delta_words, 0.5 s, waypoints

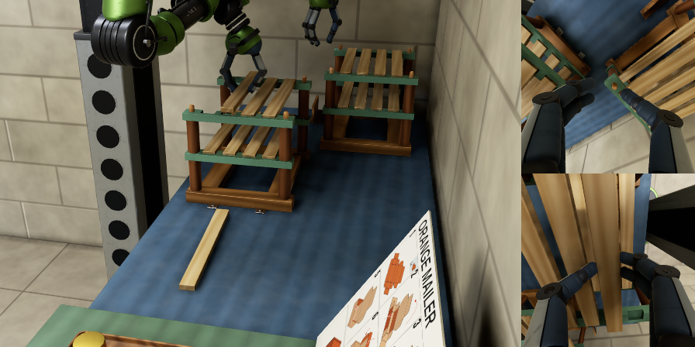R -45 429 1438, -3 100 0, -98 -3 21, 26, tips 0 -22 145, 12 22 147, -12 22 146. L 176 356 1665, -1 100 0, 84 0 54, 35, tips 0 27 146, 12 -25 146, -12 -26 147. Base. Camera 688, 0 43 91, 100 0 0

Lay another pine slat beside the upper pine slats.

R left 1 down 12 away 1 tipnear 1 tipright 3 close 15t500515495i500485495m500487496 L right 0 close 1t500500500i500500500m500501500 B500500500
